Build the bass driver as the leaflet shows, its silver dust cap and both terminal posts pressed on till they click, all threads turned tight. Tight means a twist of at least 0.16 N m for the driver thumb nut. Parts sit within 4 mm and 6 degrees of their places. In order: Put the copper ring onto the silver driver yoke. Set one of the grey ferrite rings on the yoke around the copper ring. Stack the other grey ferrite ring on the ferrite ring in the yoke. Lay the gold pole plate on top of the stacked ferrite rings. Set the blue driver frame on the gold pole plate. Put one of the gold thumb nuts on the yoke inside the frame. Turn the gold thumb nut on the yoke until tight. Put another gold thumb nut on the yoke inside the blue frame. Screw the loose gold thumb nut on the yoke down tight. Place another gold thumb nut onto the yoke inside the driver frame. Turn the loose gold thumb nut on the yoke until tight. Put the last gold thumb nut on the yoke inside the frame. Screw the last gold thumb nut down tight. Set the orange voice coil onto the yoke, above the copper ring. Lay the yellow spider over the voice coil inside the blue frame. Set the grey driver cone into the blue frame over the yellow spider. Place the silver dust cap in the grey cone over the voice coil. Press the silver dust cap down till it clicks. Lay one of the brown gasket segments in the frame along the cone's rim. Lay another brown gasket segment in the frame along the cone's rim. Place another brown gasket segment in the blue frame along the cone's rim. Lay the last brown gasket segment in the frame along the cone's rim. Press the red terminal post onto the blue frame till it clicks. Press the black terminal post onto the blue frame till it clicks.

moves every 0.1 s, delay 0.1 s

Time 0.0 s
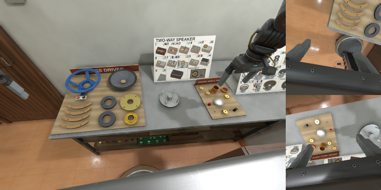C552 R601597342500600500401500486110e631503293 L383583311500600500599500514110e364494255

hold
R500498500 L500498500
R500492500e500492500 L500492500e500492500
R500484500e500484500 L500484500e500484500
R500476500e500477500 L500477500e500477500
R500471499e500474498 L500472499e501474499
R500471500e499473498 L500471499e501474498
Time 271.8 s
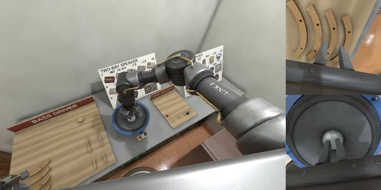C552 R482667336500600500450500414013e536569334 L365679246500600500547500412027e341558219

R501493500
R500486500
R500478500
R500473500
R500475500
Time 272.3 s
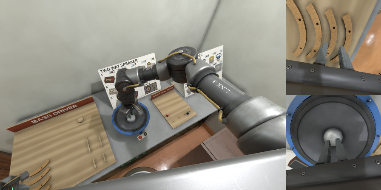C552 R482661336500600500449500414013e536566335 L365679246500600500547500412027e340558219

R500481500
L500500500
hold
R500500500
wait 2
L500508501
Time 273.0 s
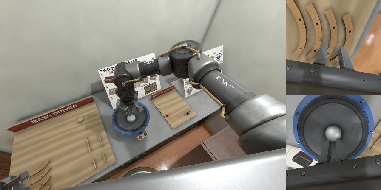C552 R482654336500600500449500414013e537561336 L365679246500600500547500412027e341558219

L501515501500499500500
L501520501e501513515
L500518500e501512510
L500512500
L500505500500500500485
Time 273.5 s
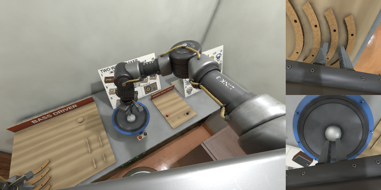C552 R482654336500600500450500414013e537561336 L365686246500600500548500412027e341562224

hold
L500500500
hold
L500501500
L500501500500500500494
hold
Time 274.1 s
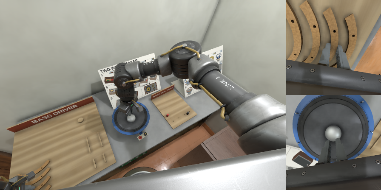C552 R482655336500600500450500414013e537562336 L365687246500600500547500412016e341563225

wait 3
R509500502500494500513 L501490500
R520500505500488500500e518494506 L504479502500501500500
R535500508500480500500e531490509 L514469508500503500500
R546499510500473500500e542488509 L527466514500505500500
R553499513500469501500e547487509 L540471521500507500500
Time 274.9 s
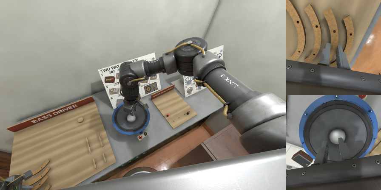C552 R489654338500600500462500407026e544559338 L367680247500600500546500411016e341559221

R556499514500467500500 L549480527500508500500
R557501514500466500500 L552488529500509500500e504522551
R555499514500465500500 L552488531500509500500
R556500513500465500500 L552488530499509500500
R556500512500466500500 L553488529499509500500
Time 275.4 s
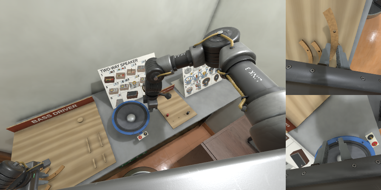C552 R515654344500600501516501401026e567553340 L389671259500600500534500406016e342565237

R557499513500466499500 L553488529500509500500
R557500514500466499500e544486492 L553488529500509500500
R556500514500466500500 L552489529500509500500
R556499514500465500500e547497486 L553489529500509500500e556499586
R556500513500465500500e549506483 L553489528500508500500e562490581
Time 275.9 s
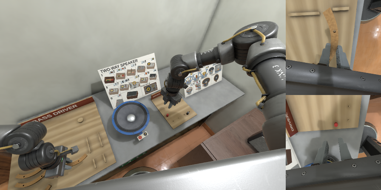C552 R542654350500600500566500425026e589548337 L414665273500600500519500402016e357574275

R555501512500466500500e545507482 L553487529500508500500e565483571
R549505511500471500500e534504485 L554487529499509500500e566478560
R538509508500476499500e524508488 L553488528499509500500e564478549
R523514505500485499500e514514492 L551488528500509500500
R510516502e507517496 L551488528500509499500
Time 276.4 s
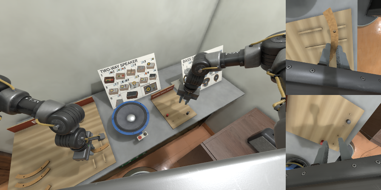C552 R565656355500600500595500467026e607550329 L439660287499600500505500400016e387567308

R502512501500498500500e501511499 L552488529500509499500
L552489529500509499500
R500499501 L553486530501509500500e551478517
L551489528500509500500e552475514
L547493526500508500500e547480510
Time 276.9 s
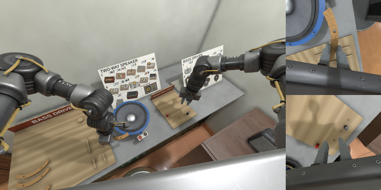C552 R569660356500600500596500474026e609555328 L464654300500600499490499400016e413559319

L539499521500507499500
L526508514
L512515507501502500500
L502513502
hold
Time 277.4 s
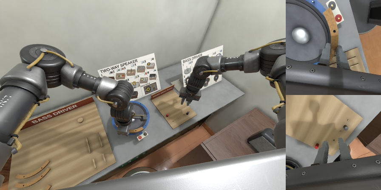C552 R569661356500600500596500474026e609555328 L481655309500600500481499402016e429557322

hold
hold
L495501501500501500500
L490502501
L488503501500501499500
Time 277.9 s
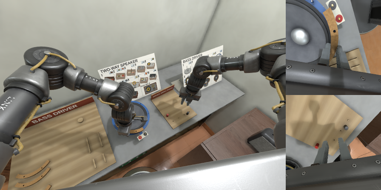C552 R568661356500600500596500474026e609555329 L480657309499600500480500402016e429558322

L489503501500501499500
L493504500
L497504500
L500505500
L500505500
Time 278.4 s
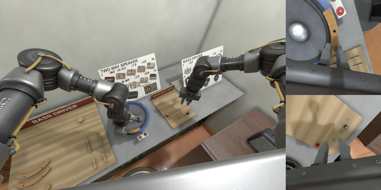C552 R569661356500600500596500474026e610555329 L476658310500600500479500402016e424559321

L500505500
L500505500
L500506500
L500506500
L500504500
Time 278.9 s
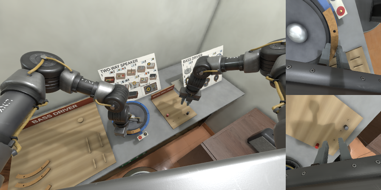C552 R569661356500600500596500474026e610555328 L476661310500600500479500402016e425562321

hold
hold
hold
L500500500500500500510
hold
hold
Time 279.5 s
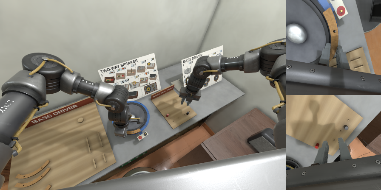C552 R569661356500600500596500474026e609555328 L476662310500600500479500402020e424562321

L500500499
L499495499
L496487498
L486484495500498500500
L469489489500495500500
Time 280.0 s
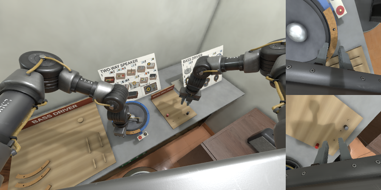C552 R569661356500600500596500474026e609555328 L475659309500600500479500402026e424561321

L455498483500492500500e459497492
L448504480500491500500e453502488
L446507479500491500500e449503485
L446508479500491500500
L447508479499491500500
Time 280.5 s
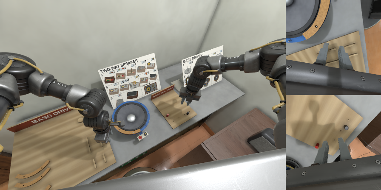C552 R569660356500600500596500474026e610554328 L454659302501600500492501400026e405559317

L446508479499491501500
L445508479500491501500
L446508479500491500500
L446508479500491500500e441510449
L446508479500491500500
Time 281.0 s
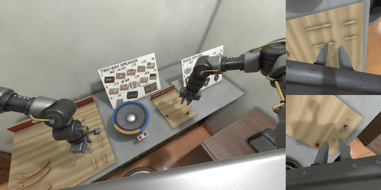C552 R569660356500600500596500474026e610554328 L428663292500600500507500400026e378562302

L446508479500491500500
L446508479500491500500
L446508479500491500500
L447507479500491501500e465499432
L446507479500491501500
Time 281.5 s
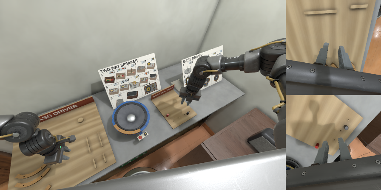C552 R569660356500600500596500474026e610555328 L402667282501600500522500402026e353564273

L447507479500491500500
L446508479500491500500
L446508479500491500500
L446508479500491500500
L447507479500491500500
